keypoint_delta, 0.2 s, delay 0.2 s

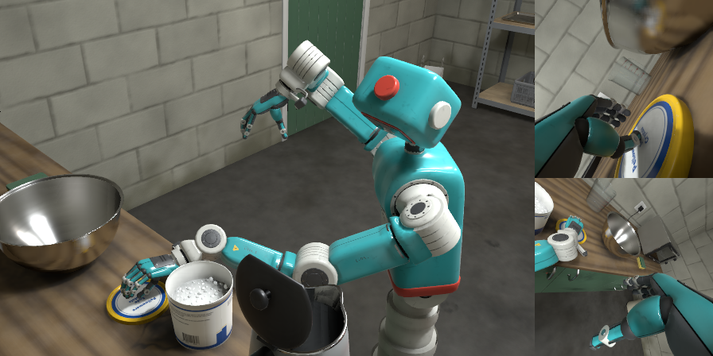R -9 439 941, -1 100 0, -100 -1 4, 63, tips 10 -8 81, 14 69 82, 3 70 83, -8 70 80, -19 69 68. L -247 659 740, -53 77 -36, 69 64 34, 21, tips 10 -19 81, 14 -50 83, 3 -50 83, -8 -50 80, -18 -51 72. Camera 1585, 0 49 87, 100 1 0

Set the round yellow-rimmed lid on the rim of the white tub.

R501500501 L528502524516514508485486493t501523500i500500500m500500500r500500500l500500500
